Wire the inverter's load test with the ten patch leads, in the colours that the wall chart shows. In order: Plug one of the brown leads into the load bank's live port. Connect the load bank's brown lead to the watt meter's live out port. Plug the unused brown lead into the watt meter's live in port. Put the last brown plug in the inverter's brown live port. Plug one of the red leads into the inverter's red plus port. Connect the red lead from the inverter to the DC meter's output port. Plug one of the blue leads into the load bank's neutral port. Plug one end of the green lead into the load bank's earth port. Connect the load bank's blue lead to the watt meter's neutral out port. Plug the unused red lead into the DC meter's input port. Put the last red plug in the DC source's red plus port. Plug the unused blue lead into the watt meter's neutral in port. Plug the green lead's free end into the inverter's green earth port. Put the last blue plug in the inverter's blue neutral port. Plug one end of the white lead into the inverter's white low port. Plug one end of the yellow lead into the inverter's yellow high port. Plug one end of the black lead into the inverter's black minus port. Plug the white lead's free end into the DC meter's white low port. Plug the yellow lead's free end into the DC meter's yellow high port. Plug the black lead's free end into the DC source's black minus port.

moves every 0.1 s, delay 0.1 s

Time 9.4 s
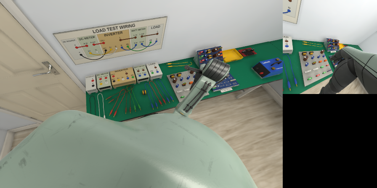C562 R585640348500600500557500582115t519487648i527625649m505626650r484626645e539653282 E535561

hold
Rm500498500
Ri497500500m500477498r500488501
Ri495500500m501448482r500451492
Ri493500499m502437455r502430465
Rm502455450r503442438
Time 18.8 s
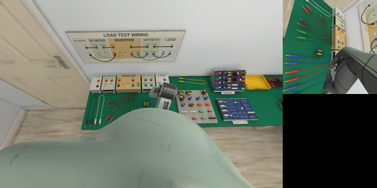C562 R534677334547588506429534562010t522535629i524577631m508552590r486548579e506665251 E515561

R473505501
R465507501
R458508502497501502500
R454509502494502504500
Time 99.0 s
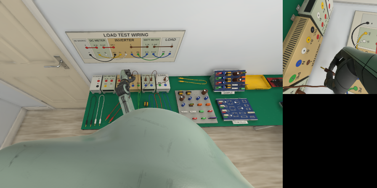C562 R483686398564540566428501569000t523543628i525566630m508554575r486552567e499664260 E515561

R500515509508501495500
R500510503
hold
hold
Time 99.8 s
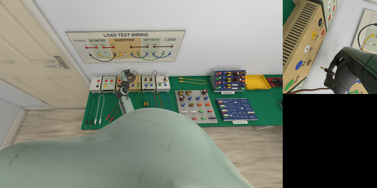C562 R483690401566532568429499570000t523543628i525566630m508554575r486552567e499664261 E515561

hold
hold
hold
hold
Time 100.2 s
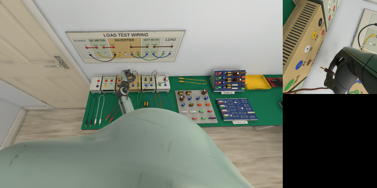C562 R483690401566532568429499570000t523543628i525566630m508554575r486552567e499664261 E515561

hold
hold
hold
R500509500501499498500
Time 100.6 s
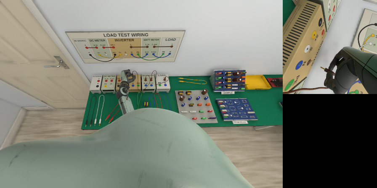C562 R483690401566532568429499570000t523543628i525566630m508554575r486552567e499664261 E515561

R499518501501499496500
R499520501501499495500
R499518501501499496500
R500515500
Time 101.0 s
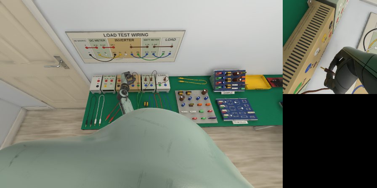C562 R483698401567527569428503569000t523543628i525566630m508554575r486552567e498664262 E515561

R500509500
R501506500
R501505500
R500504500
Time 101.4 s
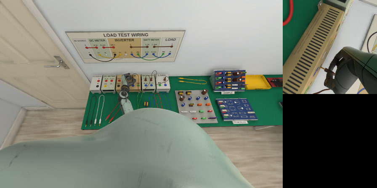C562 R483701401567527569427503569000t523543628i525566630m508554575r486552567e498664263 E515561

R500503500
R500503500
R500504500
hold
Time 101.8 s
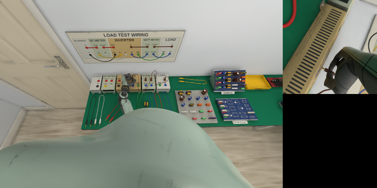C562 R483702401567526569427503569000t523543628i525566630m508554575r486552567e498664263 E515561

hold
R501503499t503521487i504480485
R501504498t504523486i505479484
R501505498i505478484
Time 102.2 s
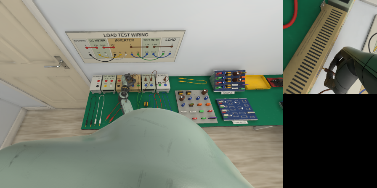C562 R483702401567526570427502569000t523543628i525566630m508554575r486552567e498664263 E515561

R501506498
R501507499
R501508499
R502509498499500499500
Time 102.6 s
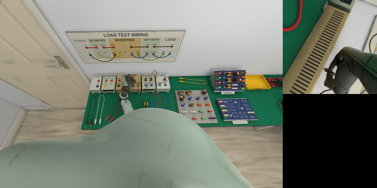C562 R483704401567526570427502569000t523543628i525566630m508554575r486552567e498664263 E515561

R502511497
R502513497
R503515497t504523485
hold
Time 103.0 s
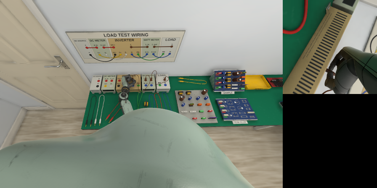C562 R483706401567526570427503569000t522544628i525566631m508554575r486552567e498664264 E515561

hold
R502506498500500500500t503518490i504482488
R501502500t501506497i501493497
R500501500t500499500i500500501
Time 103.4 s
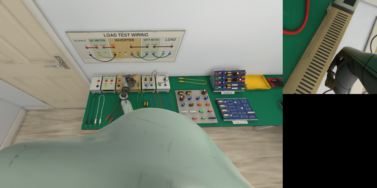C562 R483705401567526570427502569000t521544628i525566631m508554575r486552567e498664264 E515561

Ri500501500
Rt500499500
Ri500501500
R501500500t500497500i499503500
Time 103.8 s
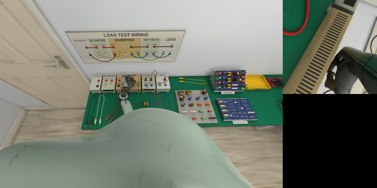C562 R483706401567526570427502569000t521542628i525568631m508554575r486552567e498664263 E515561

Rt501493500i499509499m500499504r500499503
R499499498i499509499m500499507r500499506
R495497495t501497501i500505500m500500507r500499506
R491493490t500501501i500500501m500500507r500499507
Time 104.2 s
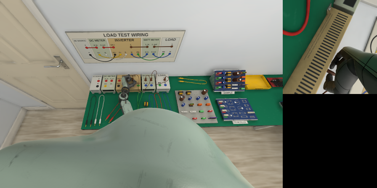C562 R482705400567526570427503569010t522536628i524577630m508553582r486551573e498664262 E515561

R488489487i500499500m500499506r500499506
R487485486497500501500i500499500m500499505r500498505
R487481485494499503500m500499503
R487480487492498504500m500500502
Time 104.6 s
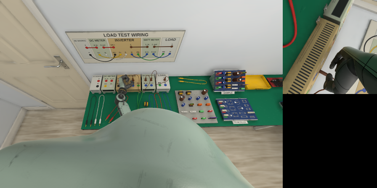C562 R477699393566531569427504568007t522537629i524576631m508552588r487548579e499665258 E515561

R490484488490498504500
R491485489489498505500
R490485488487498506500
R488484485485497507500
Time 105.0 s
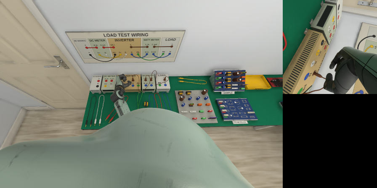C562 R472692388560547565424510564007t522537629i524576631m508552589r486548579e499665256 E515561

R487485482484497507500
R486488480484497508500
R485491479484497508500
R486494478483498507500
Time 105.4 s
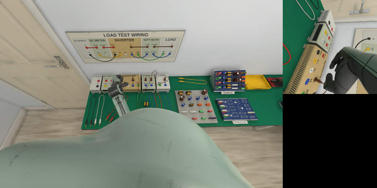C562 R464688377549570552418516555007t522537629i524576631m508552589r486548579e498664259 E515561

R486497478483498507500
R486500478483498508500
R487502478483498508500
R487503478483497508500
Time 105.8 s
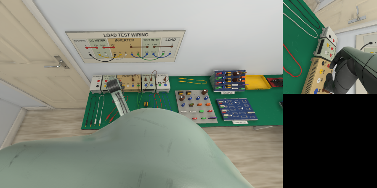C562 R458688367539584537414519548007t522537629i524576631m508552589r486548579e497664263 E515561

R487505479483497507500
R487507479483498507500
R486509479483498508500
R487510479482498508500
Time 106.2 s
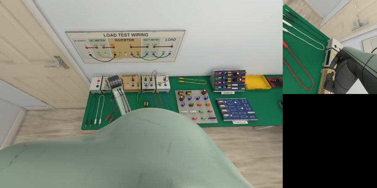C562 R451691356527595517410519538007t522537629i524576631m508552589r486548579e495663267 E515561

R488511479482498507500
R488511479483498507500
R487512479483498508500
R487513480483498508500
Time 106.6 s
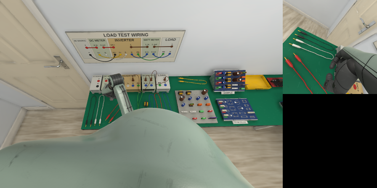C562 R444696345516598492406518529007t522537629i524576631m508552589r486548579e495662270 E515561

R488514480484497507500
R488515480484497507500
R489515483485497507500
R491514486487498506500
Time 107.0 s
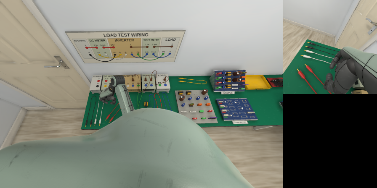C562 R438703335506594467403513520007t522537629i524576631m508552589r486548579e494661273 E515561

R493513490490499505500
R496511494493499504500
R499506497496499502500
R500502499
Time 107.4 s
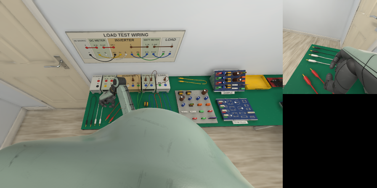C562 R436707332503591458402511517007t522537629i524576631m508552589r486548579e494661275 E515561

hold
hold
R499506490500503500500
R497512479500506499500
R496518473500508498500
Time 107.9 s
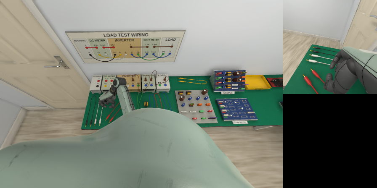C562 R436709329502591458403511520007t522537629i524576631m508552589r486548579e496662269 E515561

R496521473500510498500
R498523480500509499500
R499522489500506500500
R500518495
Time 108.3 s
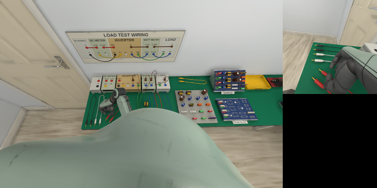C562 R434718319498591458406513533007t522537629i524576631m508552589r486548579e499665258 E515561

R500514498500501500500
R500509499
R500505500
R498502502501500503500
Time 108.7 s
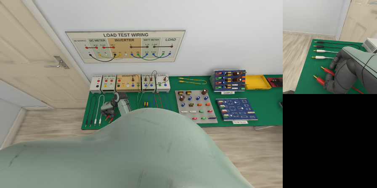C562 R434724318498591458407513534007t522537629i524575630m508552589r486548579e499665258 E515561

R496501503502500505500
R495501503502500506500
R495501502502500506500
hold
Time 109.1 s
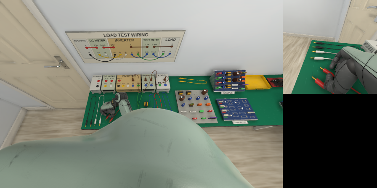C562 R432724319491591460406506534008t522537629i524575631m508552589r486548579e500665257 E515561

R499502500501500501500t500501500
hold
R499502500
Rt500502500
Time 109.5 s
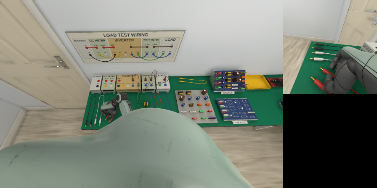C562 R431724320489591461406503534008t522536629i524575631m508552589r486548579e500665257 E515561

hold
Rt499500500i500498500
Rt500499500i501495500
hold
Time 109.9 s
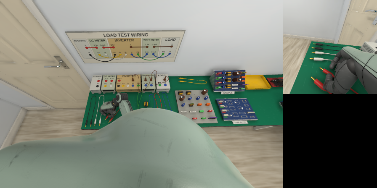C562 R431724320489591461406504534008t522536629i524573631m508552589r486548579e500665257 E515561

Ri500495500
Ri500495500
Ri500495500
Ri501495500
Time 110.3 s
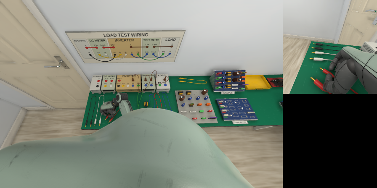C562 R431724320489591461406504534005t523536628i524568631m508552589r486548579e500665257 E515561

Rt500502500i501498499
Rt500504499i501498498m500500498r500500499
Rt500505499i500497498r500501498
Rm500500497r500501498
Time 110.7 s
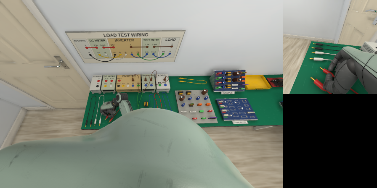C562 R431724320489591461406503534001t523538628i525564630m508553588r486548578e500665257 E515561

Rr500500498
hold
Rr500500499
hold
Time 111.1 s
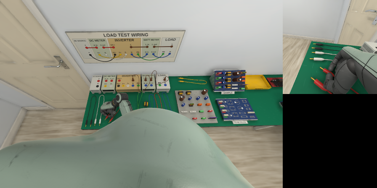C562 R431724320489591461406503534001t523538628i525564630m508553586r486549576e500665257 E515561

hold
hold
hold
hold
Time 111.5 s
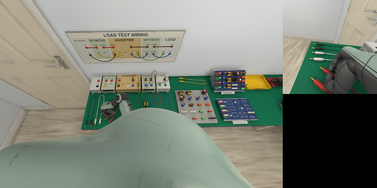C562 R431724320489591461406503535001t523538628i525564630m508553586r486549576e500665257 E515561

hold
hold
R497501501
R495501502i500498499
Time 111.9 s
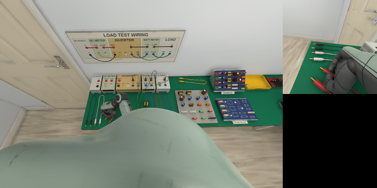C562 R431724320489591461406503535001t523538628i525564630m508553586r486549576e500665257 E515561

R496501502t500501500i500499500
Rt500499500i500501500
hold
Rt500499500i500502500
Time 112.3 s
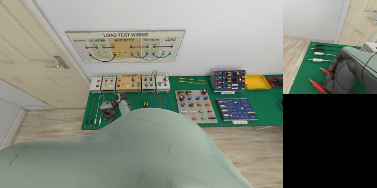C562 R430724320489591461406503534002t523537628i525564630m508553586r486549576e500665258 E515561

Rt500498500i500502500
Rt499496500i499504500
hold
Rt500498500
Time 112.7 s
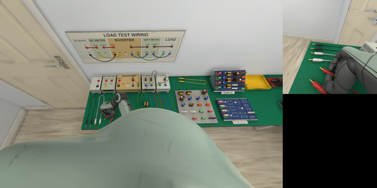C562 R430725320489591461406503534007t523534628i525568630m508553586r486549576e500665258 E515561

Rt500501500i500502500m500500501r500500501
Rt500502501i499505501m500500502r500500502
R501500497500498500500t499503501m500500502r500500502
R501501495499496500500m500500502
